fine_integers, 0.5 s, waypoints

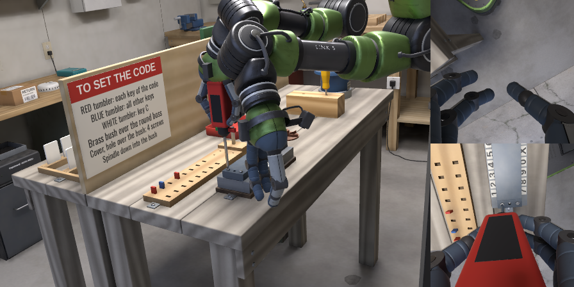R 430 130 189, -1 -1 -100, -94 35 1, 35, tips 0 -26 144, 12 26 146, -12 26 146. L 290 437 151, 0 0 -100, -49 87 0, 24, tips 0 14 145, 12 -38 146, -12 -16 146. Base. Camera 197 1098 490, 24 -91 -34, -97 -22 -10
43003,13002,18920,17798,-25731,7,3473,0,-2603,14404,1151,2567,14572,-1151,2594,14593,28988,43688,15128,7880,-30397,-2,2431,0,1436,14544,1151,-3761,14644,-1152,-1650,14614,0,0,0

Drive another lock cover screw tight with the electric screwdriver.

42953,12889,18160,17736,-25777,-4,2018,0,1656,11926,1152,-868,13069,-1151,-966,12995,29010,43706,15106,7879,-30394,-17,2466,0,1451,14479,1151,-3754,14659,-1151,-1727,14625,-1,-1,1
